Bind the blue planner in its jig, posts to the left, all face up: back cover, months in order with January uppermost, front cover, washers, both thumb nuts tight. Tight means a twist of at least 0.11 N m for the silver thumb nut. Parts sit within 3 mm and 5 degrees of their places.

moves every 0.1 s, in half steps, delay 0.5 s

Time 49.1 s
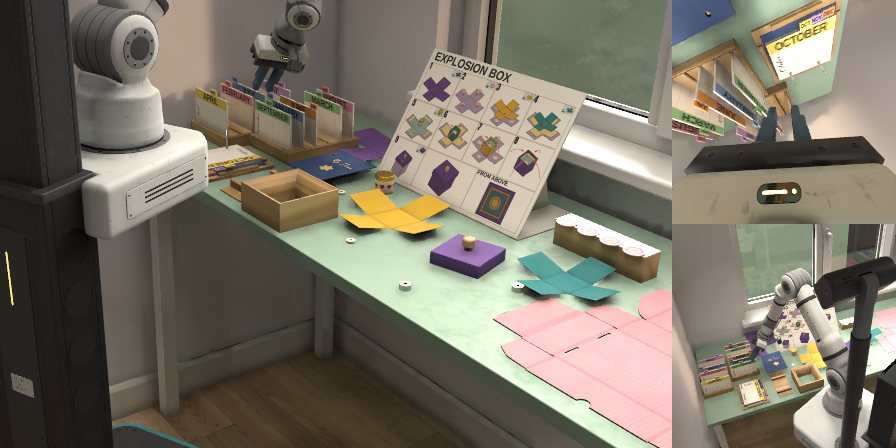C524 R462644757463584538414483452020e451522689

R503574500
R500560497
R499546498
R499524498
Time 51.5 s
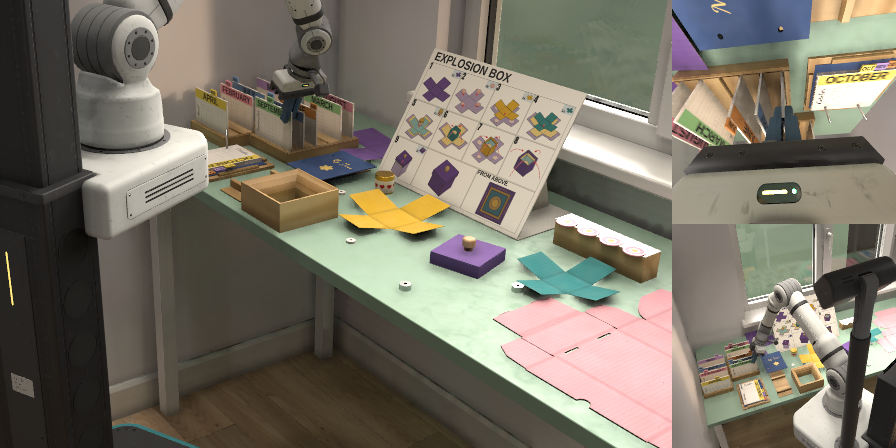C524 R473661763474591533420500440003e456532697

R474444488505522525500
R471470487505526527500
R469488487506526529500
R467494486506526529500
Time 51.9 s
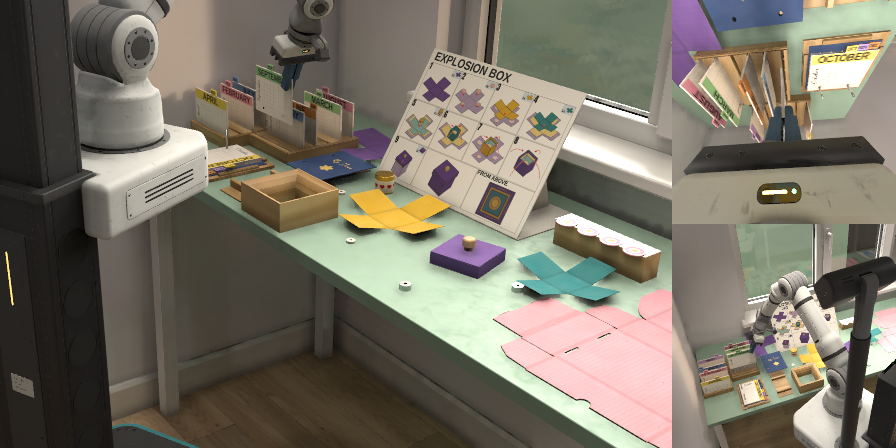C524 R473639763475591534420500440003e450520688

R468498483504528530500
R469498484504528530500
R470498486506526529500
R470498486505526527500
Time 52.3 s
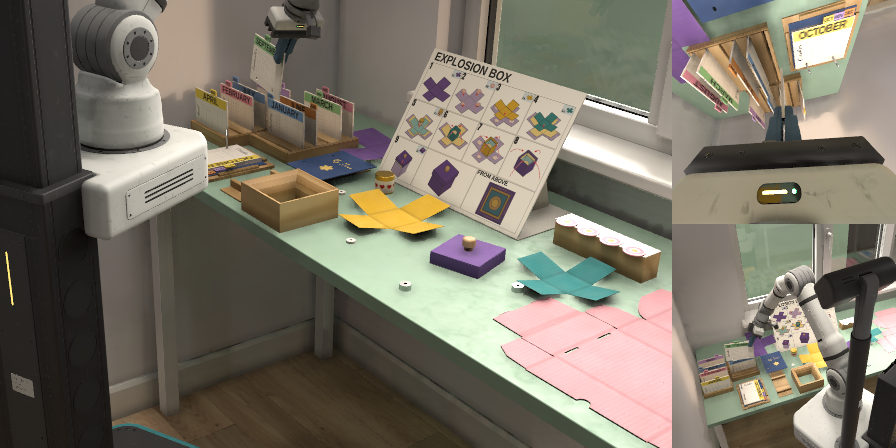C524 R467629760466585541412487454003e448515682

R470500486505528527500
R469502484504528530500
R469504484506526529500
R472508485506526529500
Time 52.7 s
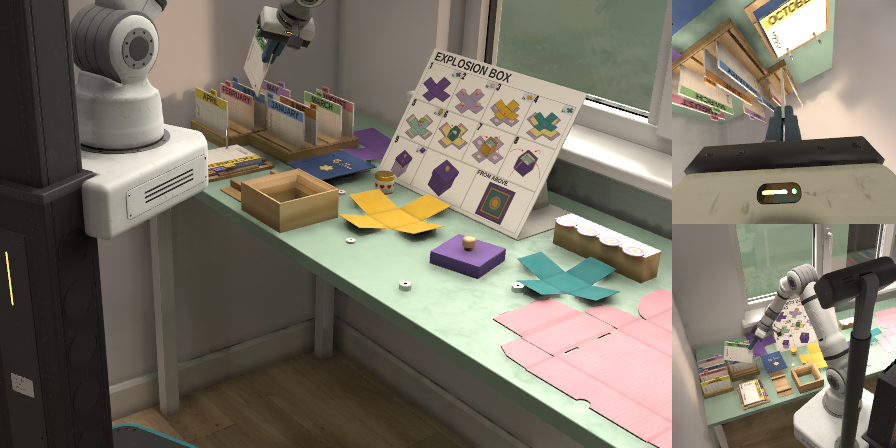C524 R461629757458575551409469471003e449514680

R470512483506526529500
R470514483504526530500
R469518484503528529500
R469522484503528529500
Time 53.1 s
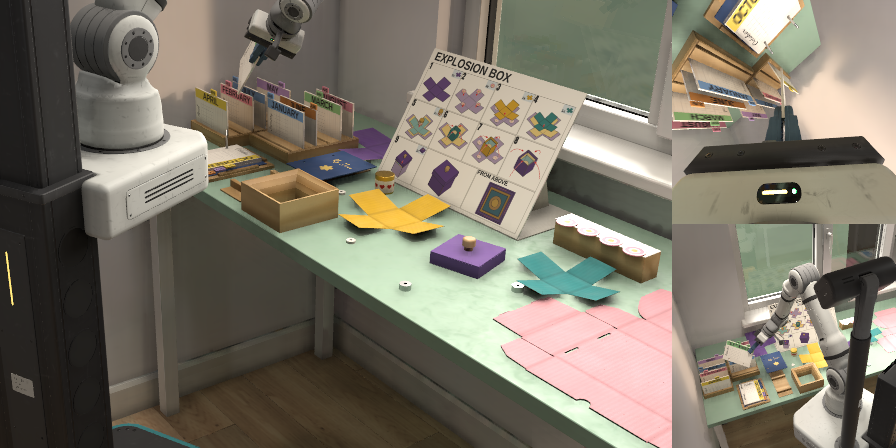C524 R454629754455564562413452487003e449514679

R470528483506526529500
R470530483506526529500
R470536483506528529500
R469542482505528527500
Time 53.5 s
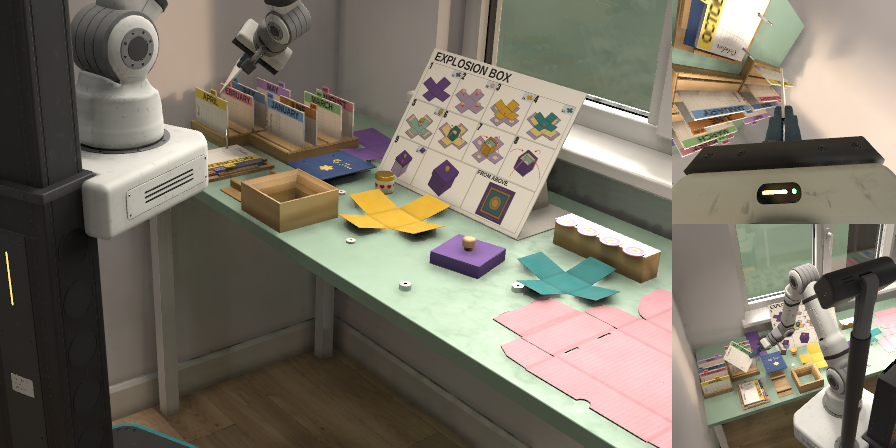C524 R448631751456552573424435501003e451516681

R471550480505526527500
R471552480504526530500
R469554482504526530500
R469554482505526527500
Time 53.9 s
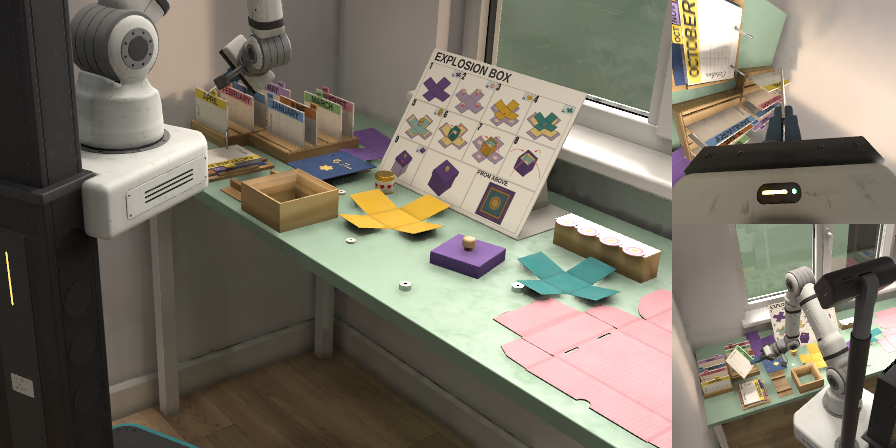C524 R442637748461541583441420512003e455523688

R472560482505524525500
R476562484504522523500
R487554490503514516500
R493542495
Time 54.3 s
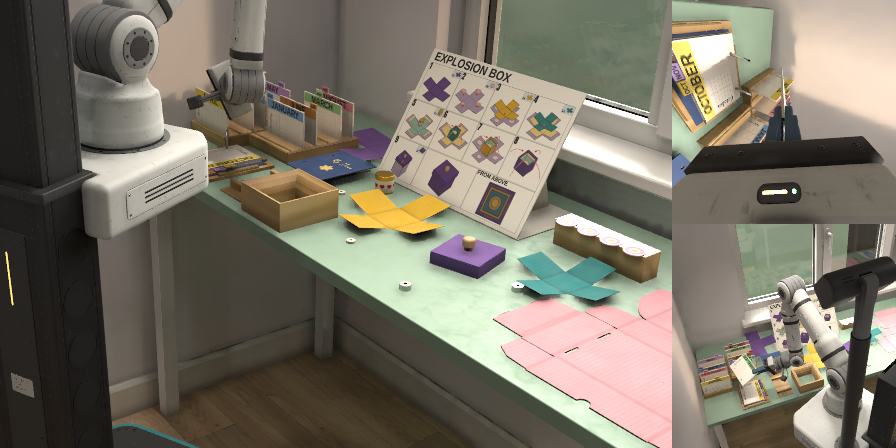C524 R436647744471531590462410519003e459539700

R499524498
hold
hold
hold
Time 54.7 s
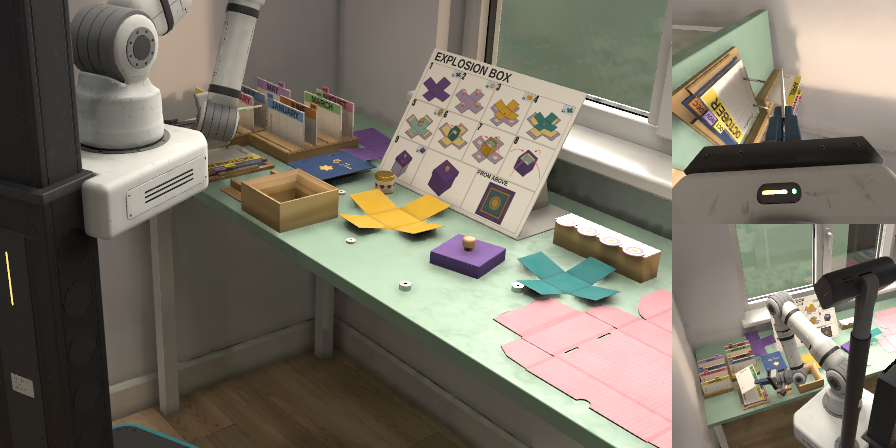C524 R431659741481525595482404521003e458559712

R500498500500502500500
R499500498
R499506498
R499512496
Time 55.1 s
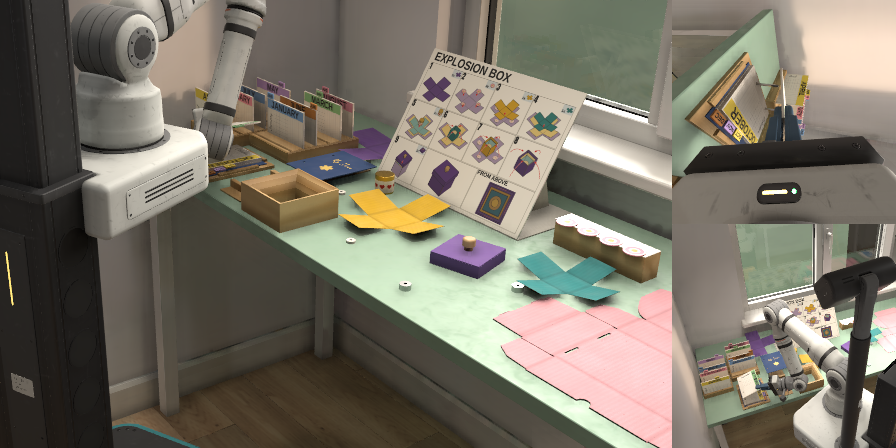C524 R431664741482524595483404521003e458563714

R500518497
R499522498
R500530500
R501538502
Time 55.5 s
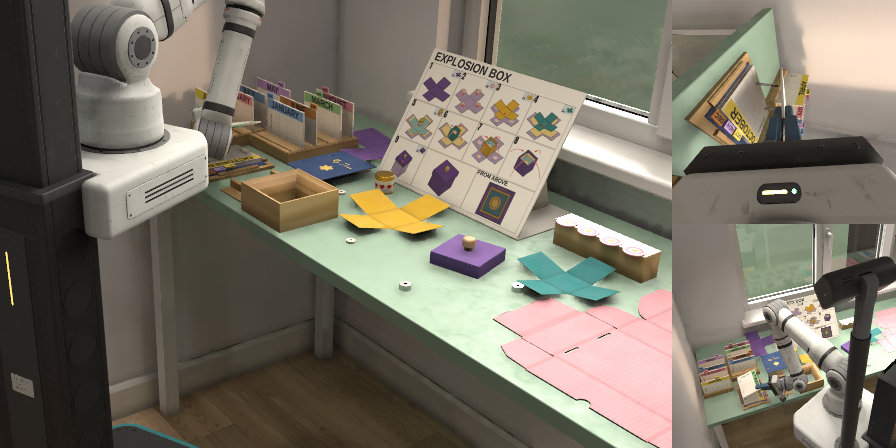C524 R430664740483524595483404521003e458564714

R502540499
R502534499
R500518500
R500506500
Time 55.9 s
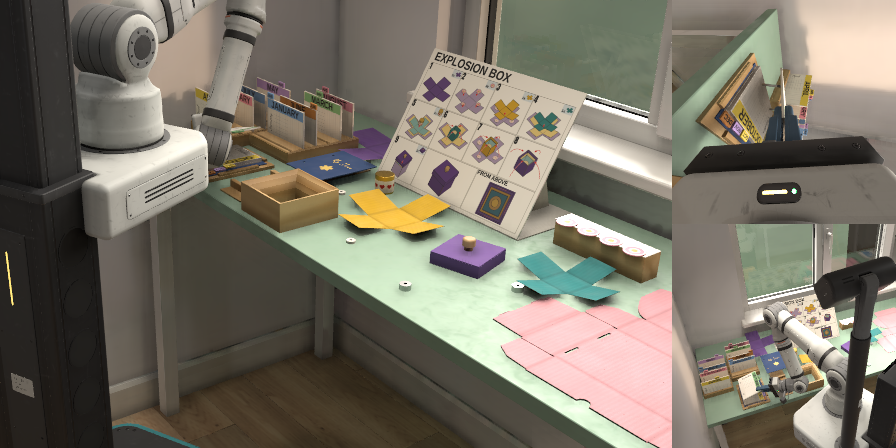C524 R430668740483524595483404521003e458569715

hold
hold
R500500500500500500517
hold
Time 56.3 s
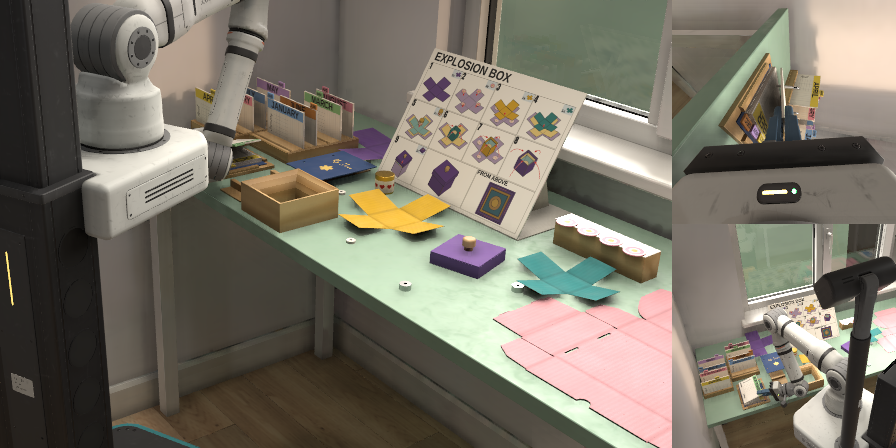C524 R431675740482524595483404521003e459577716

hold
hold
hold
hold
hold
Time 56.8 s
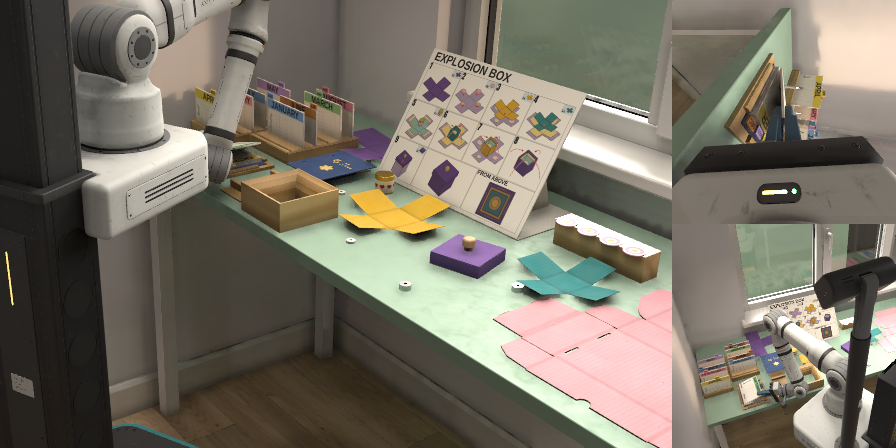C524 R431676740483524595483404521004e459577716

hold
R491498495500494500500
R477498491500488500500
R458500480500478500500
R440496475500470500500
R439478473500468500500
R447456477499470498500
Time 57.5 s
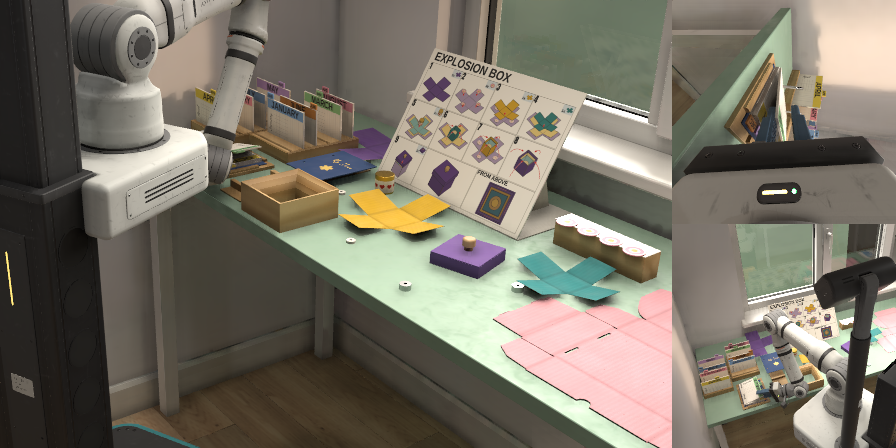C524 R431676740482524595483404521020e460577716

R482436494500474490500
R520428515500476482500
R547440529500476474500
R557458534499474470500
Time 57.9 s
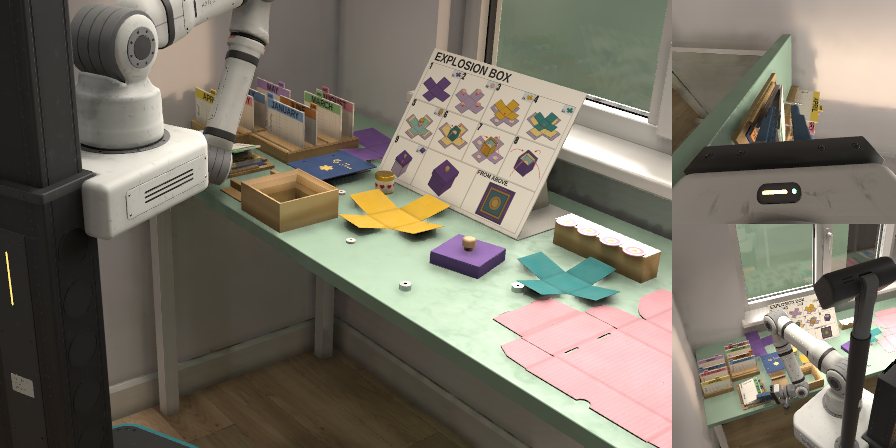C524 R421675736467524591480404518020e460576716

R560468538499474467500
R562468537500474469500
R562468537500474469500
R562470537499474467500
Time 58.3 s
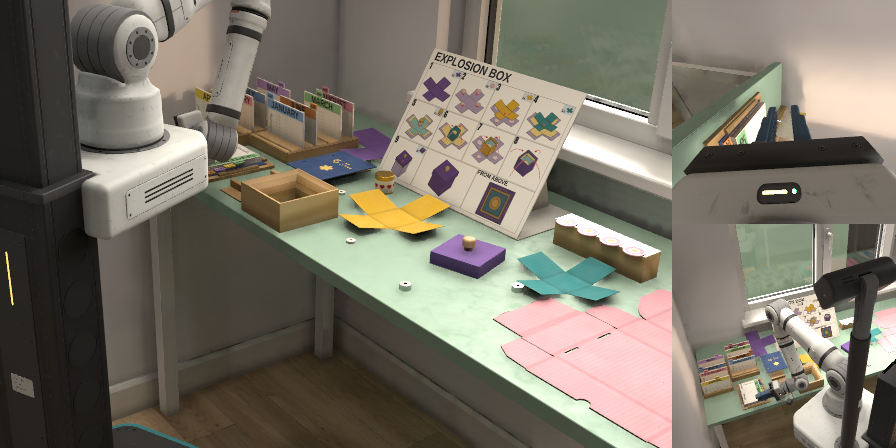C524 R419662736453528584468406514020e462554708

R563472539499474467500
R566472539500474469500
R567474540500476469500
R569476542499476467500
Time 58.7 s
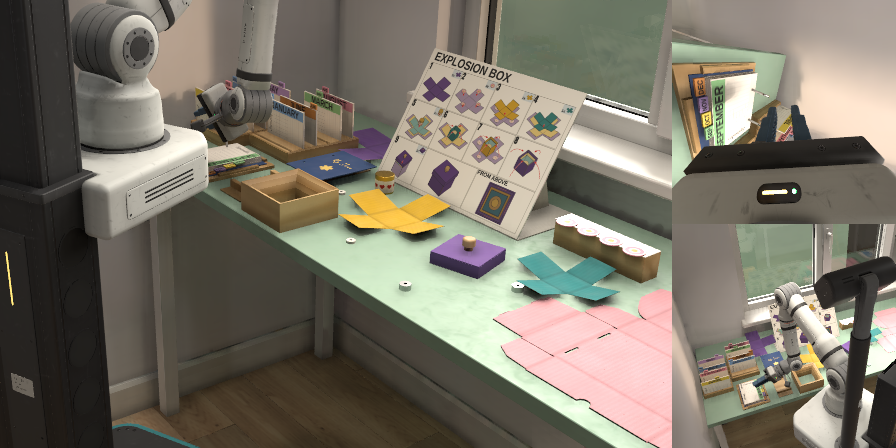C524 R432655743446540574446416506020e462538697

R570480543499474467500
R574482545500474469500
R577486545500474469500
R578488547502474467500
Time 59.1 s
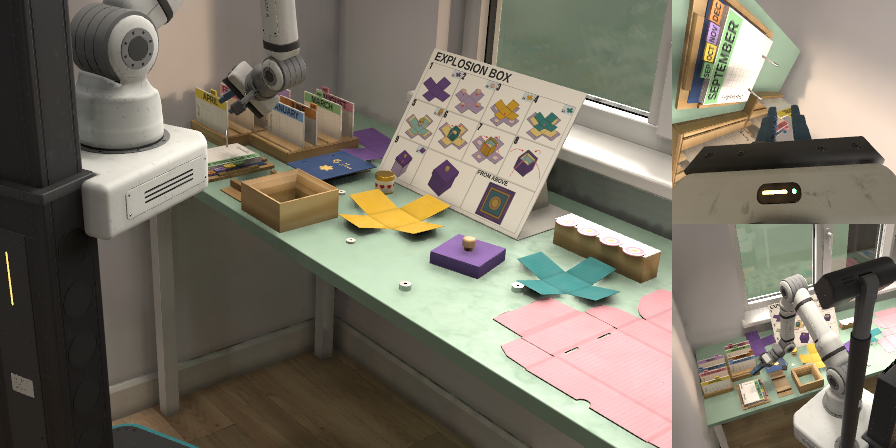C524 R445650751444553564428431494020e460530692

R582490549500476466500
R586492553499476467500
R587494555500476469500
R590498555500474469500
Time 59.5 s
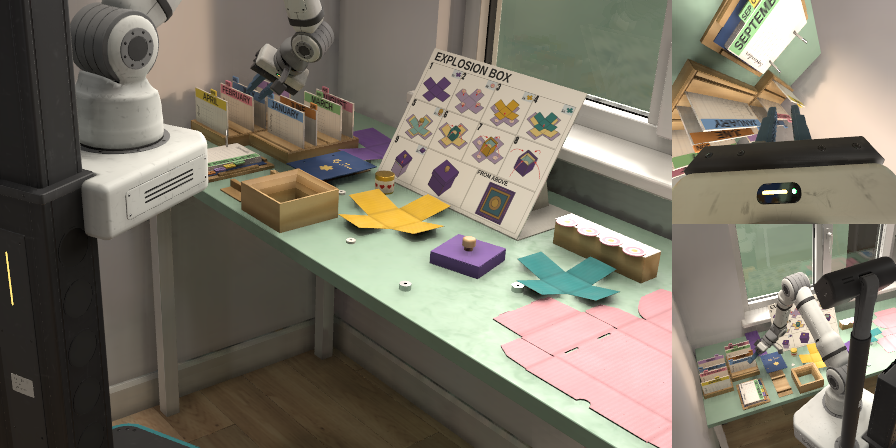C524 R460646760447566553417449480020e460530691

R593498555500474466500
R591500557500476466500
R591506557500476469500
R585516552500478472500
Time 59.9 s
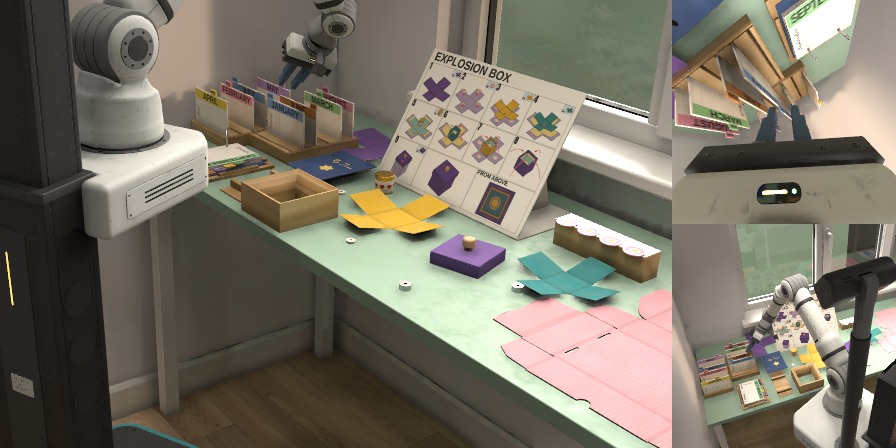C524 R477644771455577544412469464020e462535694

R561542535501484479500
R529564520501492489500
R509576508502496496500
R503576503
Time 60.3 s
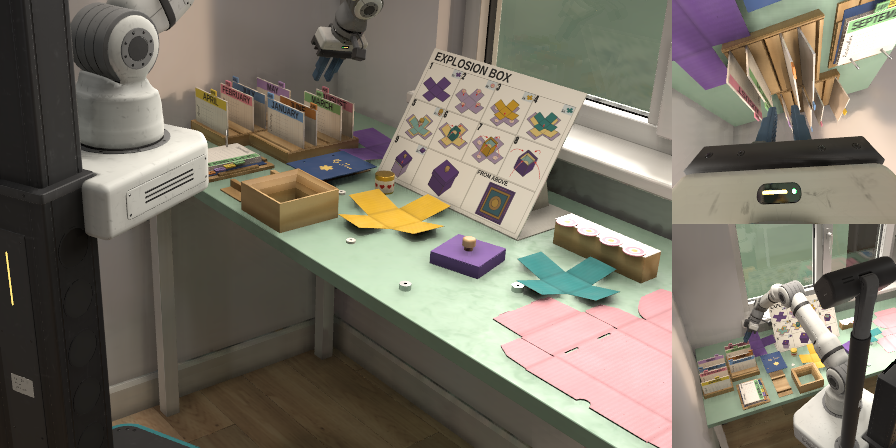C524 R496644782466587537415489448020e467548700

R500564500
R499546498
R499522498
R499508498
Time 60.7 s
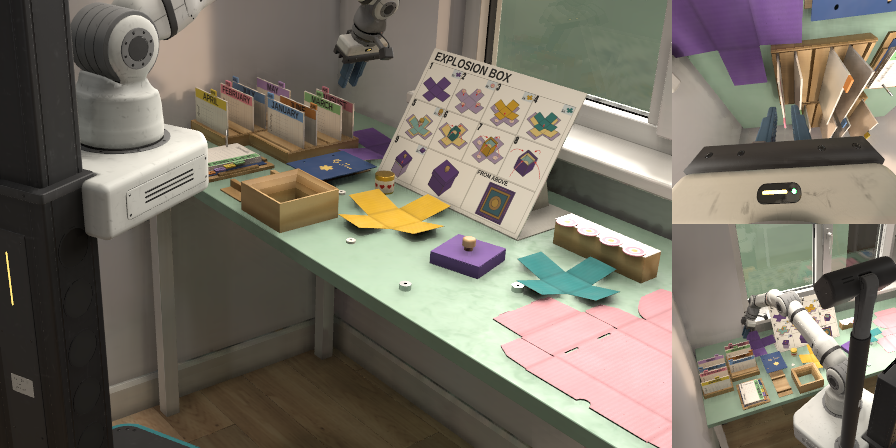C524 R507653789474591533420499439020e470562705

hold
hold
R500498500500500500480
hold
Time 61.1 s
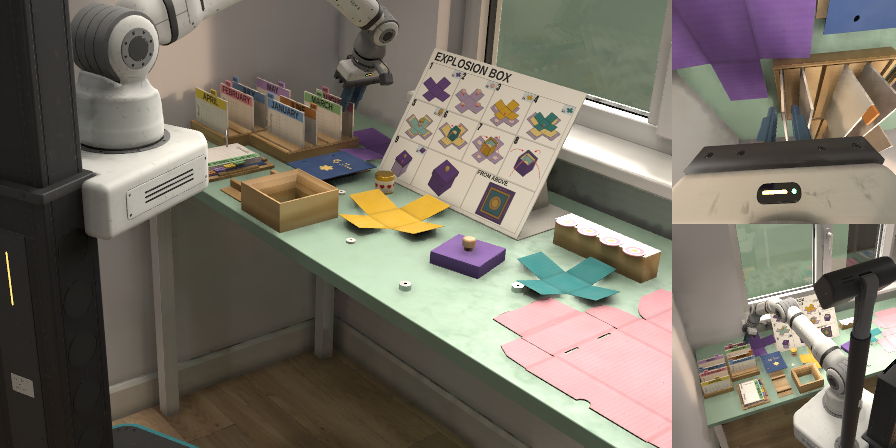C524 R508665789474590534421500439020e471569706

hold
hold
hold
hold
hold
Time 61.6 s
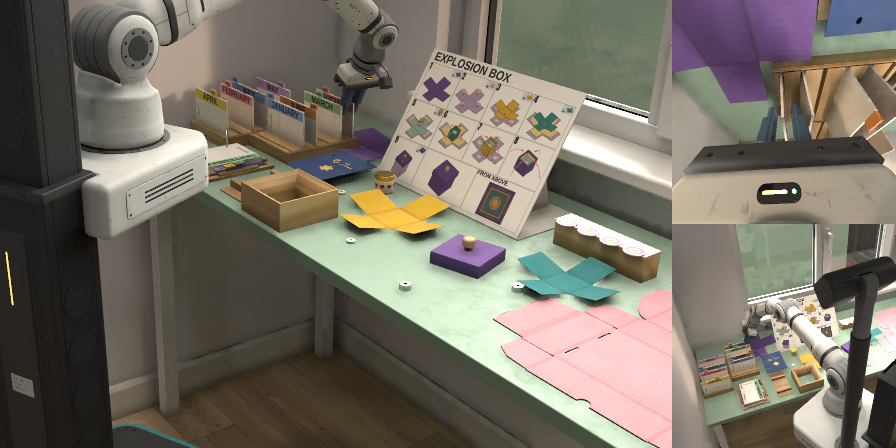C524 R508665789474590534421500439020e471569706

hold
R500484500
R500464500
R500434500
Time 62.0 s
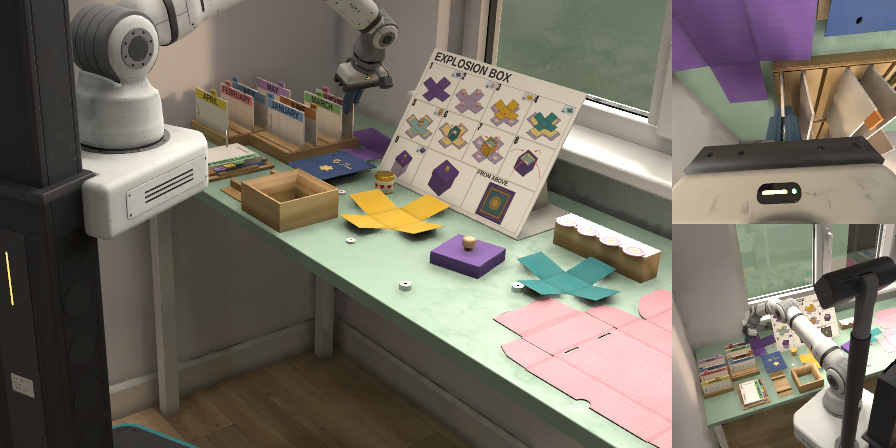C524 R508665789474590534421500439003e471569706

R499410498
R500392500
R499386498500502500500
R488394492501506507500
R472410485502512514500
R458442475504520523500
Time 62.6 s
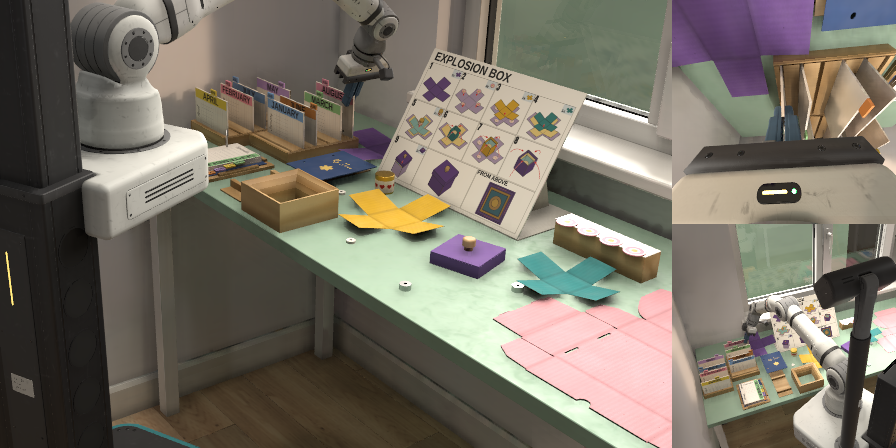C524 R508656789474590534421500439003e470561705

R449472470505526527500
R443492466504528530500
R443496466504528530500
R443498466504526530500
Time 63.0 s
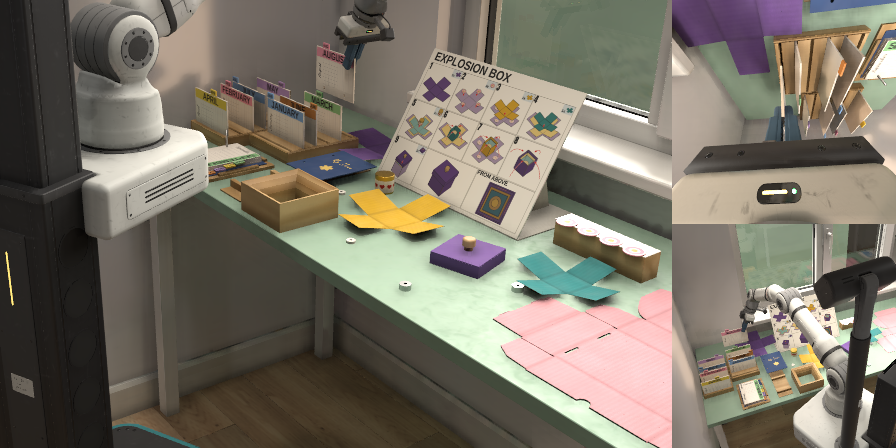C524 R506634788473590535419498442003e467547700

R445498465503526529500
R445498465503526529500
R446496467506528529500
R446498467506528529500
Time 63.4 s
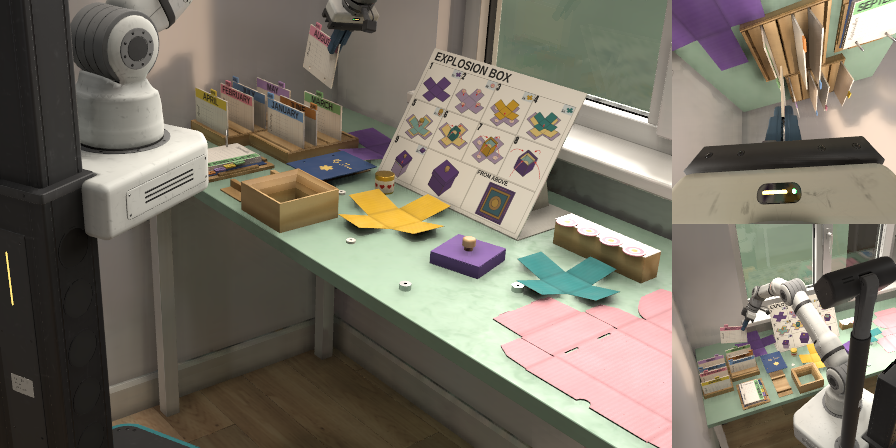C524 R495629782463582544411483457003e464536694

R445502465504528530500
R443506466504526530500
R445506465504526530500
R445510465503526529500
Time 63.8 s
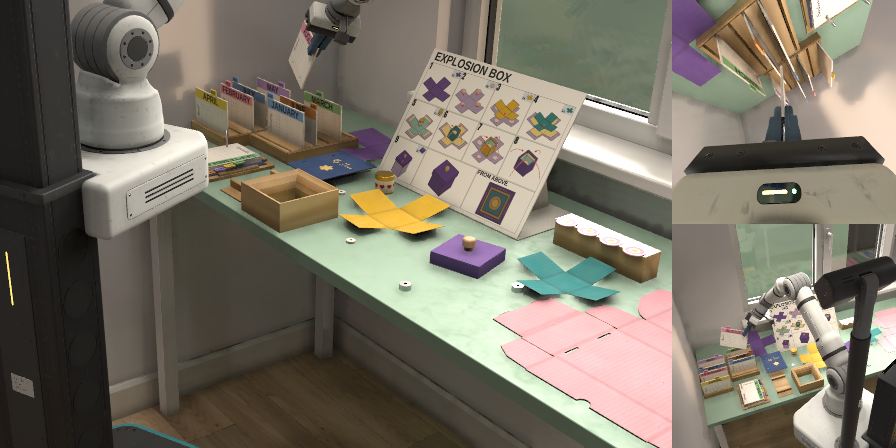C524 R484629775457573554410466474003e461528688

R445512465505526527500
R445518465506526529500
R445522465504528530500
R447528464504528530500
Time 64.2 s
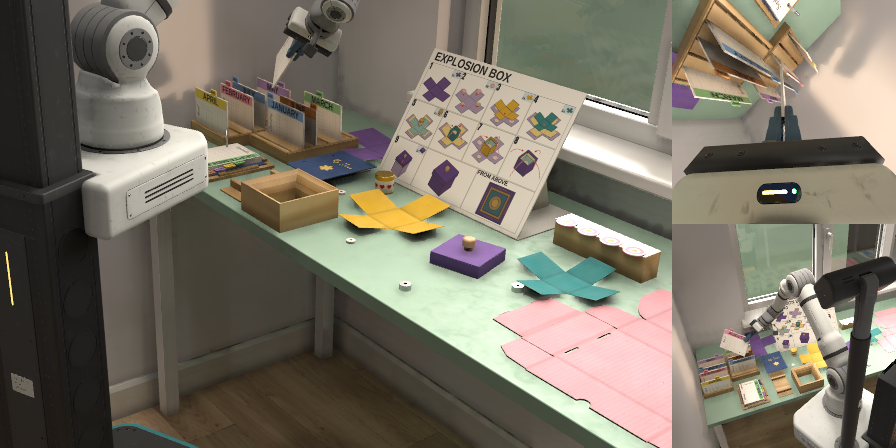C524 R472629768455561565415447490003e458523685

R444532464504526530500
R444538464506526529500
R444542464506526529500
R444548461503526529500
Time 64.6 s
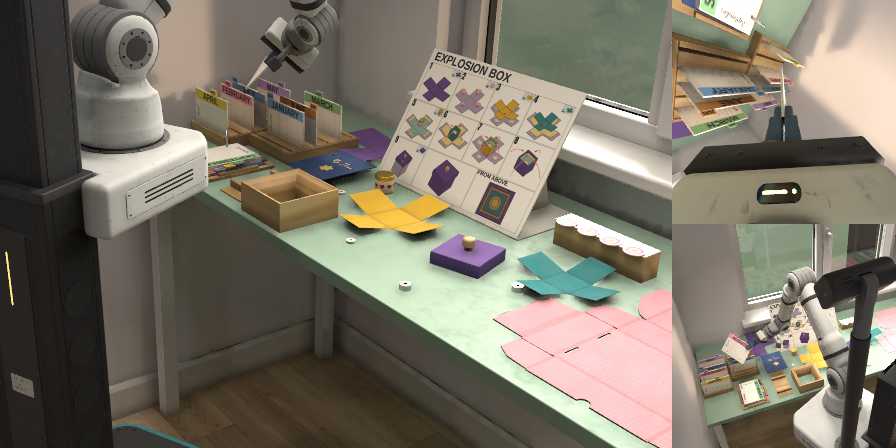C524 R461632761457549576428431504003e457522684

R444552461503526529500
R444554461506528529500
R444556461506528529500
R449560464503524526500
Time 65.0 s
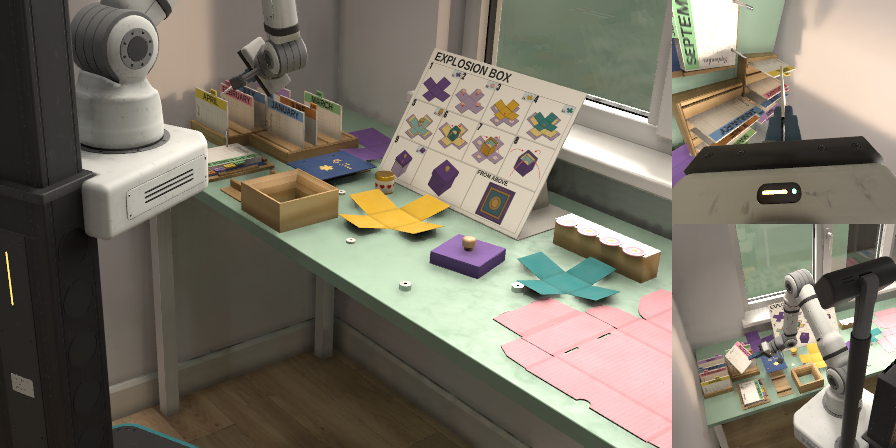C524 R450639754464538585446417514003e459528690

R456562469502520522500
R472554482503512513500
R487542490502506506500
R497522497
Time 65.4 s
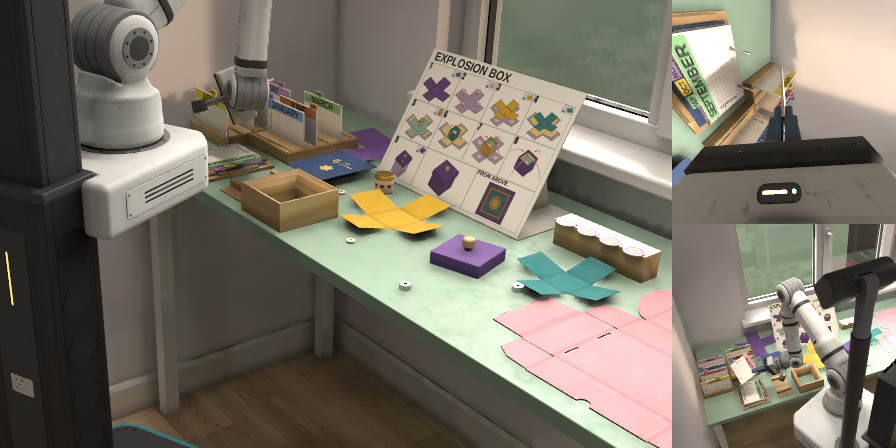C524 R438650746474529592468407520003e460544703

hold
hold
hold
R500500500
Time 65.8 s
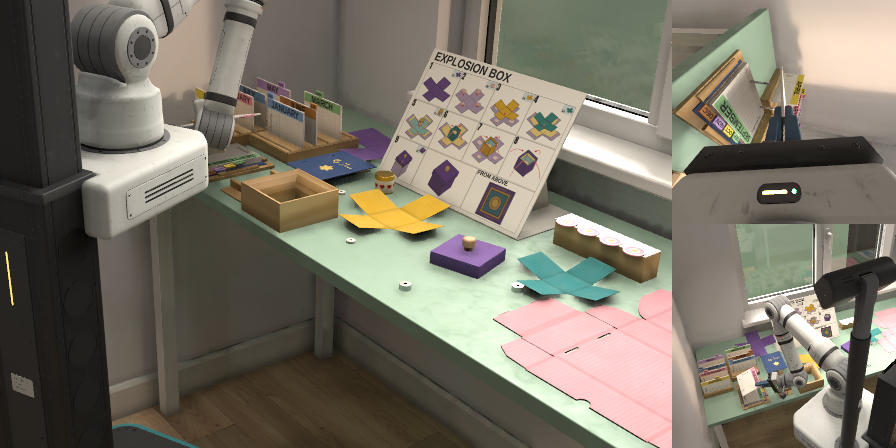C524 R431661741482524595483404521003e458562713

hold
R501506502
R504512502500502500500
R504516502
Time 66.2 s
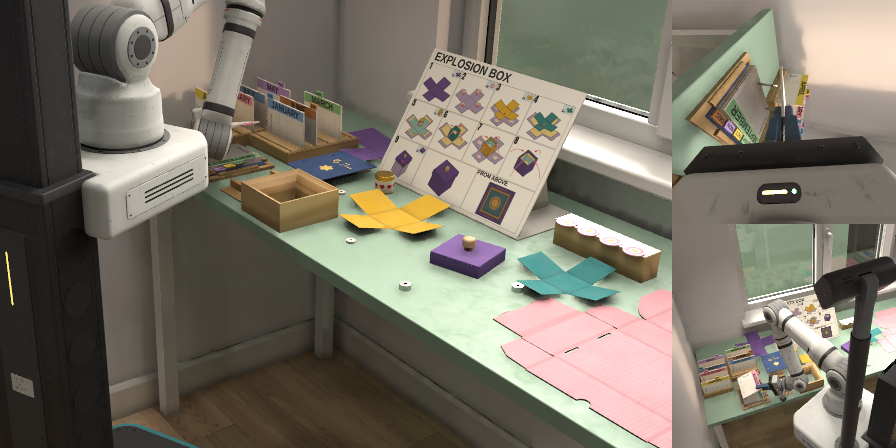C524 R431663740482524595483404521003e458563714

R500520500
R500528500
R502536499
R502538499
R501532502
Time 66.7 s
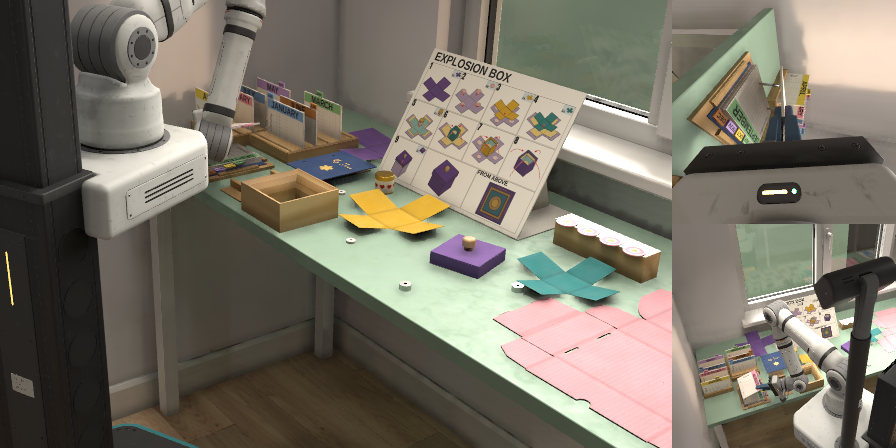C524 R431665741483524596483404521003e458566714

R500518500
hold
hold
R500500500
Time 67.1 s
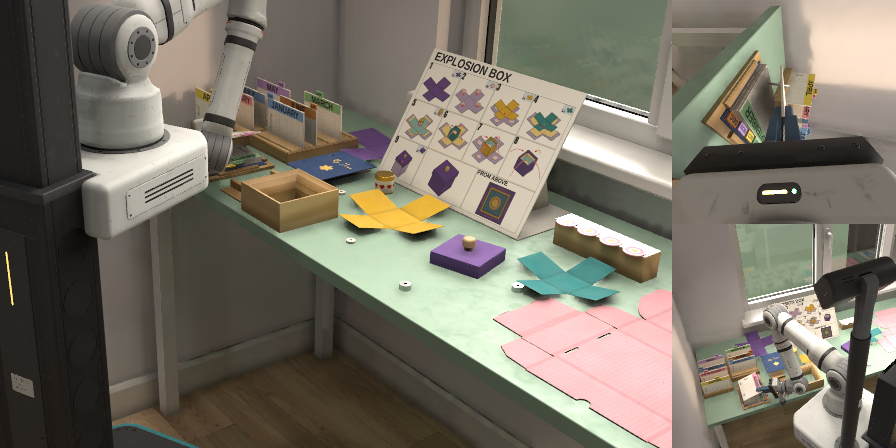C524 R431671741483524596483404521003e459573716

R500500500500500500517
hold
hold
hold
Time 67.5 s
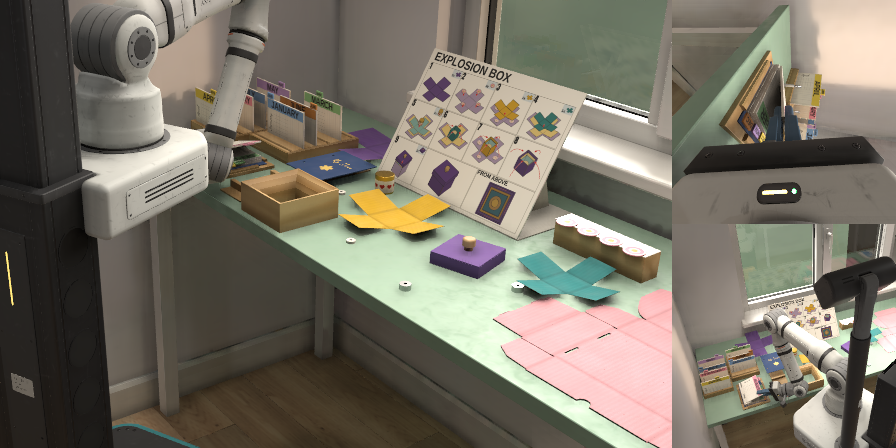C524 R431675741483524596483404521003e459576716

hold
hold
hold
hold
R491500495500494500500
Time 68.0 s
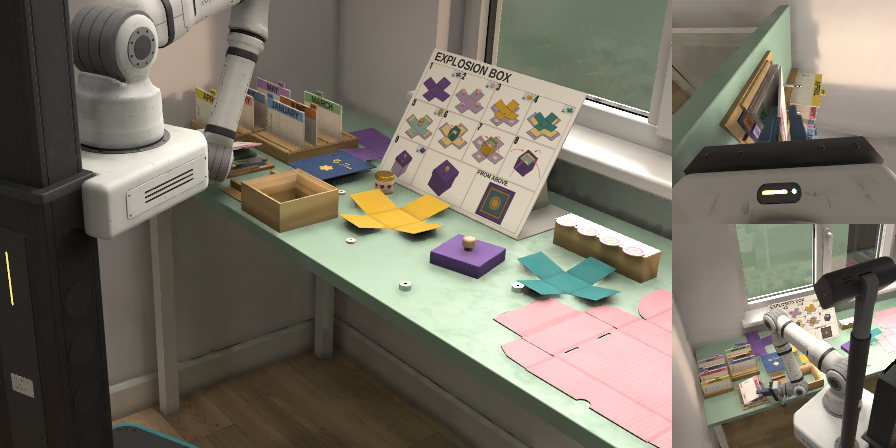C524 R432675741483524596483404521020e459576716

R475500489500488500500
R456500482500478500500
R441496476500470500500
R439478473500468500500
R447458477499470498500
R472438497500472490500
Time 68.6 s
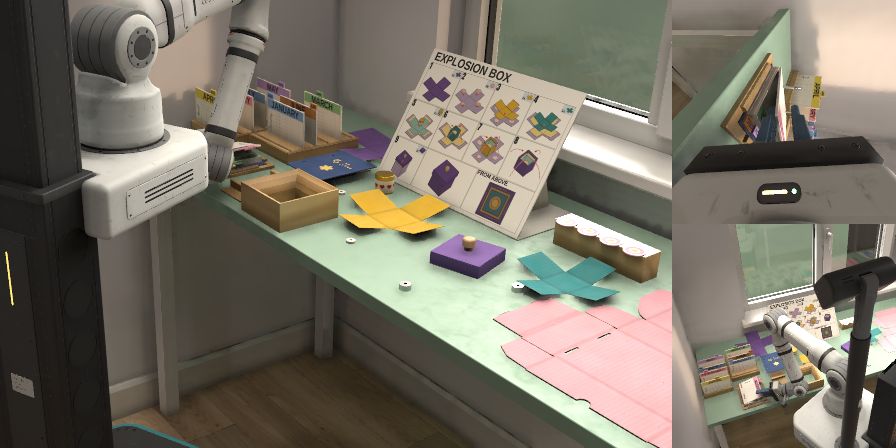C524 R429675740480524595483404521020e460576716

R498428520499476480500
R517438536500476474500
R522456542499474470500
R527468545500474469500
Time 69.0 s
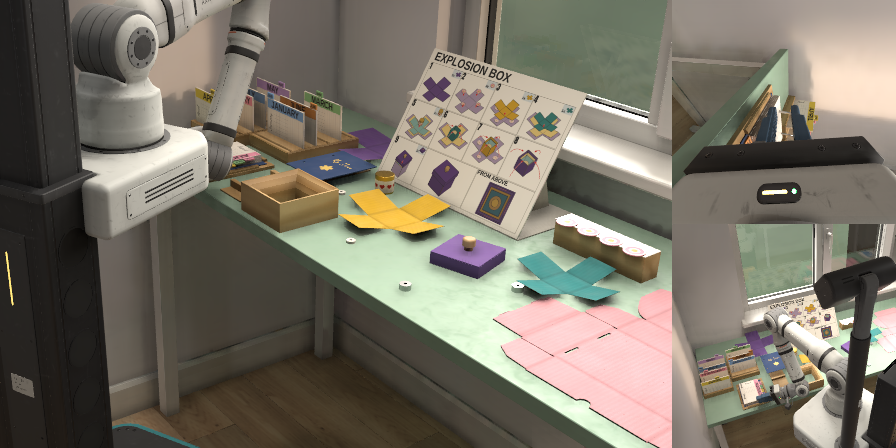C524 R418671735461525589478404517020e460572715

R527470545500474469500
R526470544500474469500
R526470544499474467500
R527472545499476467500
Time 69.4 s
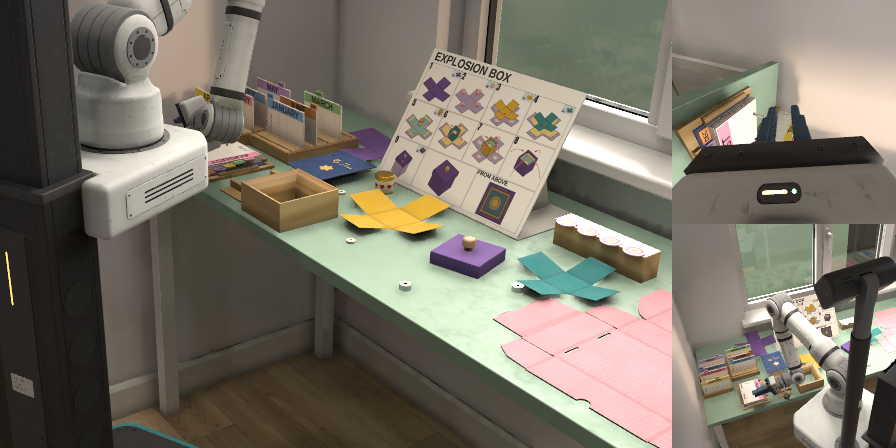C524 R419659741450533580459409512020e457549708

R528474547499476467500
R530476548500474469500
R531478550500474469500
R532480551500474469500
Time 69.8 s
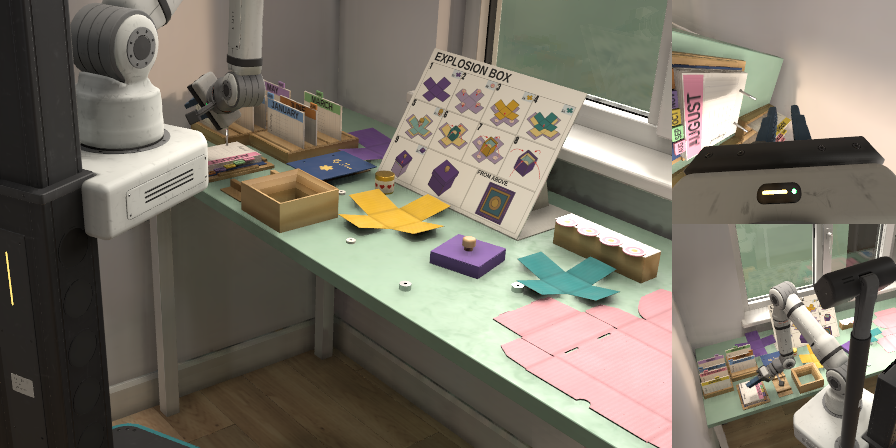C524 R424653750445545570438421502020e452535701

R532482554499474467500
R533486556499476467500
R536488559500476469500
R537488560500474469500
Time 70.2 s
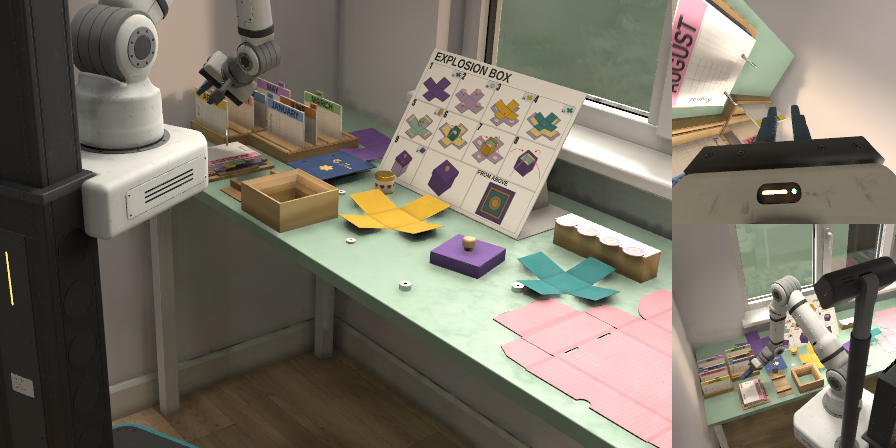C524 R430648759445558560423437489020e447527697

R538492562500474469500
R538496565499476467500
R539498566499476467500
R541496568500476469500
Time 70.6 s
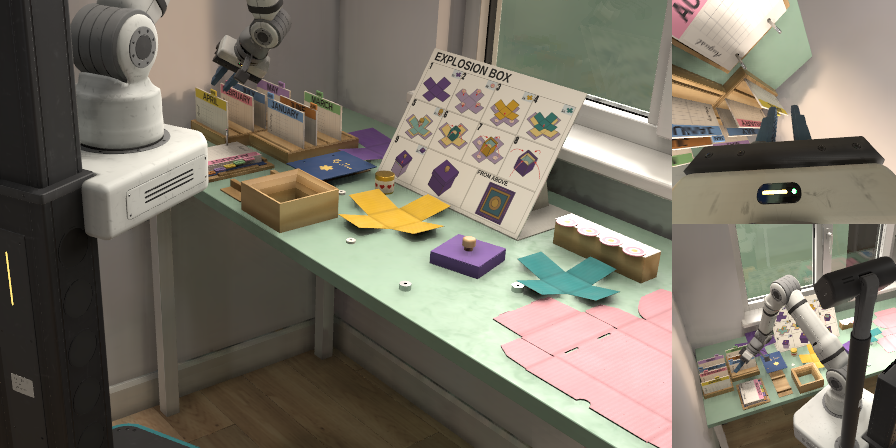C524 R437645771449570550414456474020e444526698

R541500568500474469500
R541506568500474469500
R538516565500476469500
R527540545501484479500
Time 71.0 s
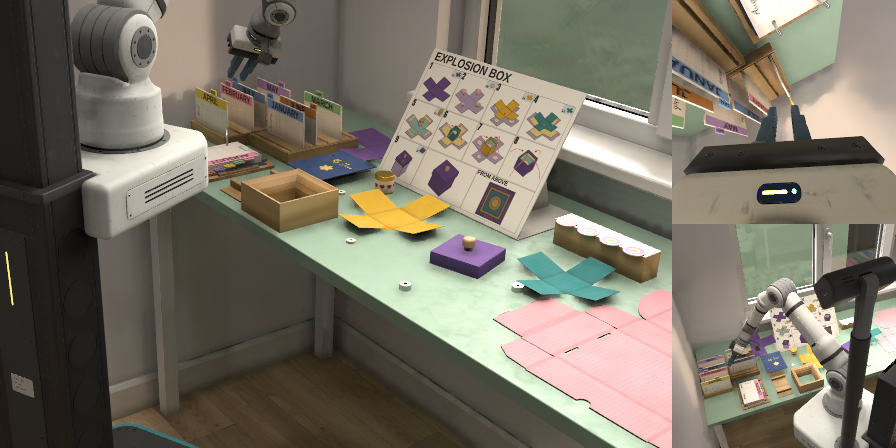C524 R446644784459581541412476458020e443530702

R515562524500492487500
R506576508501496494500
R501574502
R500562500
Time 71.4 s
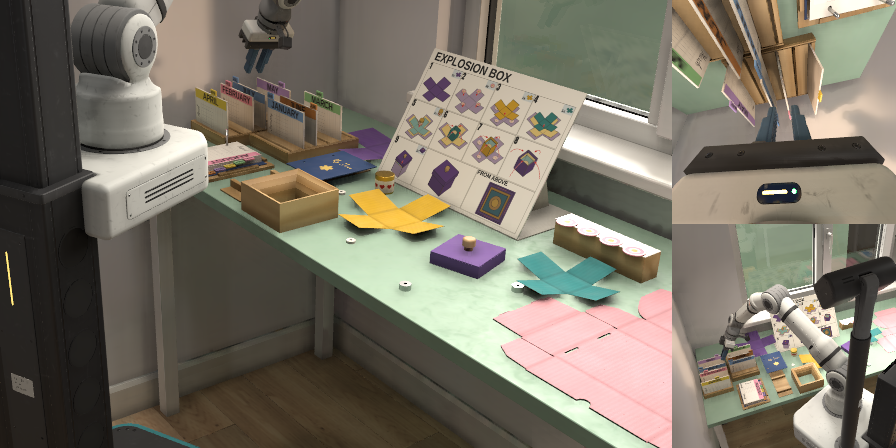C524 R454645798470589534418495443020e442539709

R502546499
R500524497
R499508498
hold
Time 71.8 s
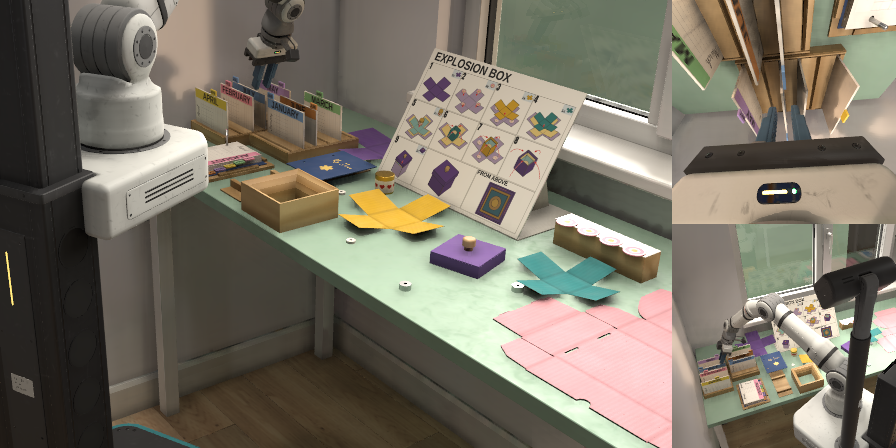C524 R456659802474591533421500439020e444549715

hold
R500500500500502500480
hold
R500498500500500500500
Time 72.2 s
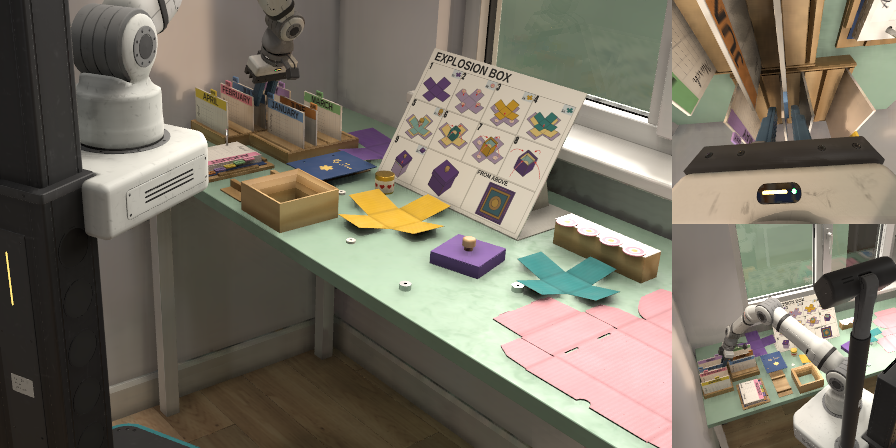C524 R456665802474591533421500439020e444553716

hold
hold
R500500497
hold
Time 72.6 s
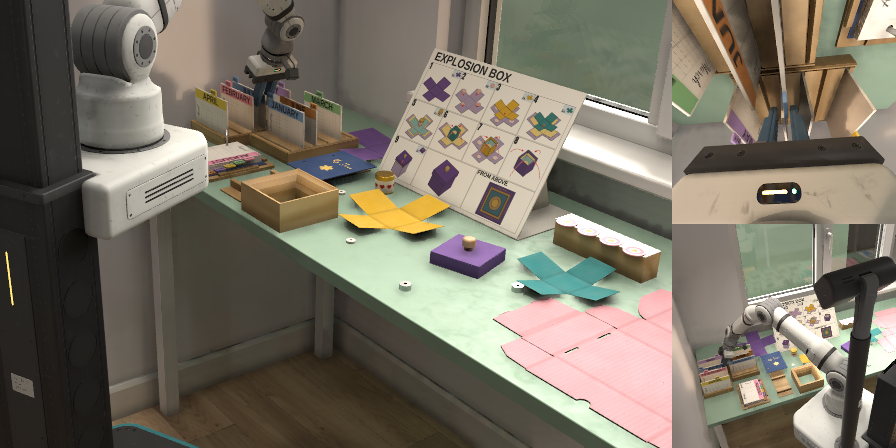C524 R456666802474591534420500440007e444553716

hold
hold
R500484500
R498464501
R498434501
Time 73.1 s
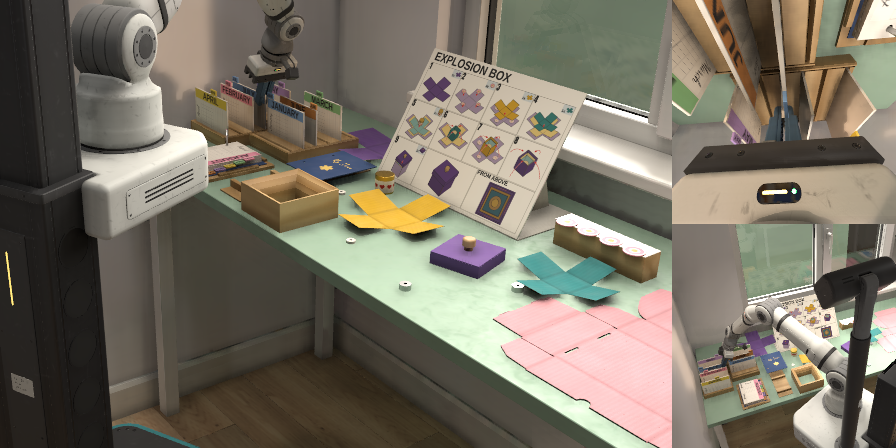C524 R456666801474591534420500439003e444553716

R500410500
R500392500
R499388498501500502500
R494394489501506507500
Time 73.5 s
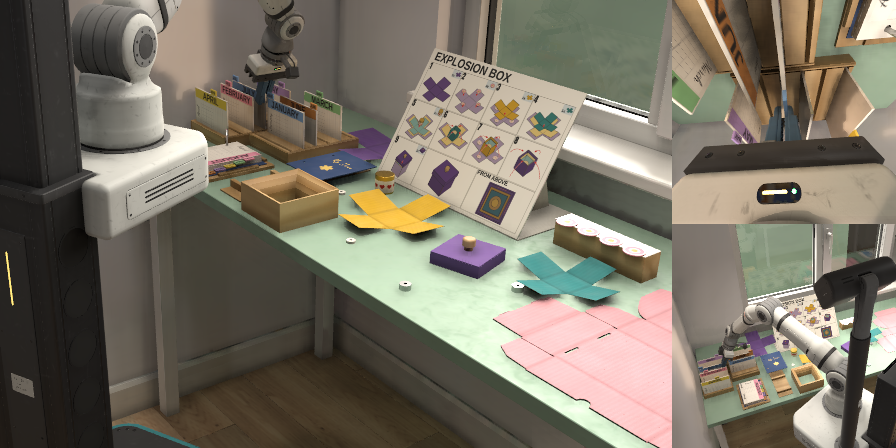C524 R456663802474591533420500440003e444551715

R491410479502514514500
R484442469504520523500
R481472461505524527500
R481492458504528530500
